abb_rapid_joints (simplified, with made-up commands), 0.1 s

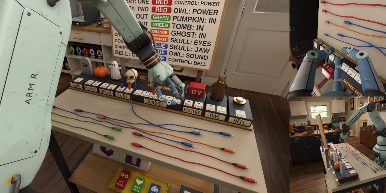R joints 0 19 100 -45 60 -47, 470 -153 141, 0 -61 -79, 27 76 -59, 22, tips 0 -19 147, 17 9 147, -17 10 147. Torso joints 200. Base. Camera -41 -224 491, 77 30 -56, 36 -93 0
MoveAbsJ [-0.1,19.1,100.2,-45.2,59.7,-47.0], v10, fine, tool0;
g_MoveTo 22.2;
Set_thumb [0.0,-18.8,146.7];
Set_index [16.6,9.4,146.7];
Set_middle [-16.8,9.7,146.8];
Set_torso [200.0];
Set_base [0.0,0.0,0.0];

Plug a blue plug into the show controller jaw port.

MoveAbsJ [1.9,20.0,107.4,-58.0,53.8,-48.1], v600, fine, tool0;
Set_thumb [0.0,-18.7,146.7];
Set_index [17.0,10.2,147.1];
Set_middle [-17.2,10.3,146.7];
Set_base [0.0,-0.1,0.0];
